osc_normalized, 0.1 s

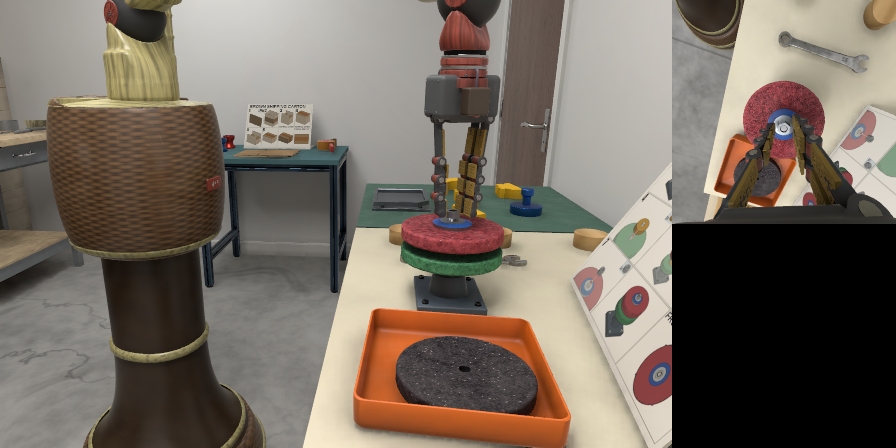R 774 -296 157, -1 1 -100, 85 52 0, 28. Camera 800 -1010 324, -27 92 -28, 96 28 0

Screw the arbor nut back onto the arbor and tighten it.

[-0.005, 0.004, -0.005, 0.012, -0.004, 0.325, 0.57]
